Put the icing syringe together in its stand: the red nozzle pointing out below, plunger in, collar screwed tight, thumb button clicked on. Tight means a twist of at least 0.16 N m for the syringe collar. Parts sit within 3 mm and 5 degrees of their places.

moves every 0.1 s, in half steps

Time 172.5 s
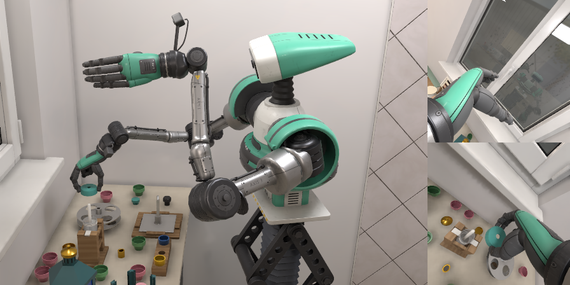C523 R407715664500600500400500496049t516514624i524578625m507579625r490543556l478542551e498685714 L443584572417523551554511583096t515512623i521394624m504394625r487393622l472396602e511649526

R500500500501500502500
hold
hold
R504504483
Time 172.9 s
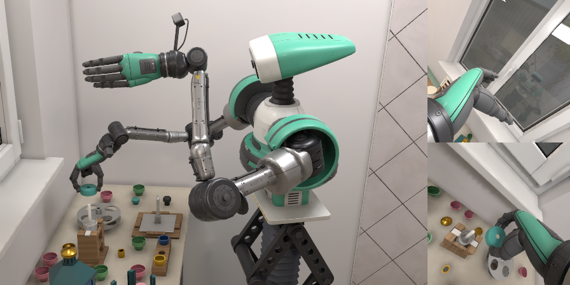C523 R407714664500600500400500496049t516514624i524578625m507579625r490543556l478542551e498685714 L443584572417523551554511583096t515512623i521394624m504394625r487393622l472396602e511649526

R508506464499500498500
R510508449
R510510446
R510514453
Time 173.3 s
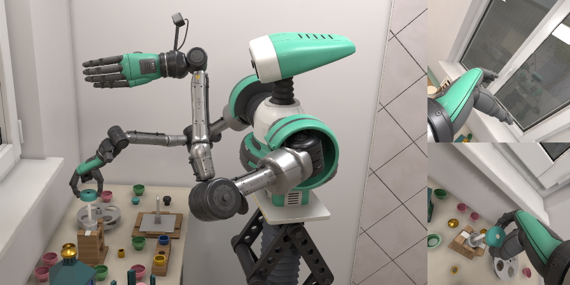C523 R408716655501600500400501496049t516514624i524578625m507579625r490543556l478542551e497687709 L443584572417523551554511583096t515512623i521394624m504394625r487393622l472396602e511649526

R508518464499500498500
R503524479
R501528490
R501530497
